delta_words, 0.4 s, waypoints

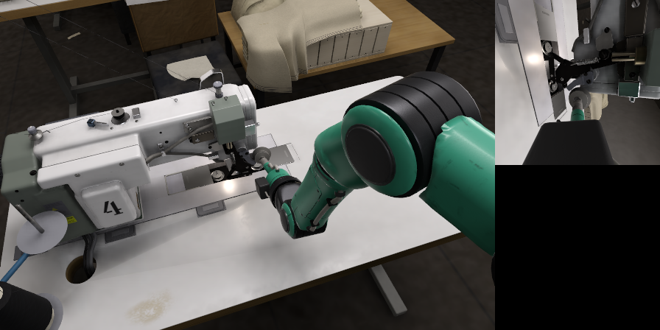R 0 645 563, -26 41 87, -12 -91 39, 40. Camera 744, -3 77 64, 100 5 0

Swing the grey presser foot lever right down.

R right 28 down 8 away 15 tipaway 0
